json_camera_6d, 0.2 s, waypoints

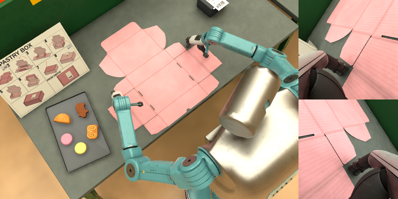R 251 -259 1750, 20 37 91, -79 -49 37, 96, tips 15 -12 123, 21 106 124, 4 105 125. L -144 35 1648, 0 52 86, 38 79 -48, 96, tips 15 12 123, 21 -106 124, 4 -105 125. Base. Camera 1527, -6 -40 -91
{"right": {"position": [0.251, -0.259, 1.750], "rotation": [-0.584, 0.789, -0.189, -0.786, -0.492, 0.374], "gripper": 0.096, "thumb": [0.015, -0.012, 0.123], "index": [0.021, 0.106, 0.124], "middle": [0.004, 0.105, 0.125]}, "left": {"position": [-0.144, 0.035, 1.648], "rotation": [0.924, -0.327, 0.199, 0.383, 0.791, -0.477], "gripper": 0.096, "thumb": [0.015, 0.012, 0.123], "index": [0.021, -0.106, 0.124], "middle": [0.004, -0.105, 0.125]}, "base": [0.000, 0.000, 0.000]}

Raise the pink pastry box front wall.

{"right": {"position": [0.253, -0.254, 1.758], "rotation": [-0.582, 0.789, -0.194, -0.782, -0.479, 0.399], "gripper": 0.096, "thumb": [0.015, -0.012, 0.123], "index": [0.021, 0.106, 0.124], "middle": [0.005, 0.108, 0.126]}, "left": {"position": [-0.143, 0.039, 1.655], "rotation": [0.925, -0.327, 0.194, 0.380, 0.776, -0.503], "gripper": 0.096, "thumb": [0.015, 0.012, 0.123], "index": [0.021, -0.106, 0.124], "middle": [0.005, -0.107, 0.126]}, "base": [0.000, 0.000, 0.000]}
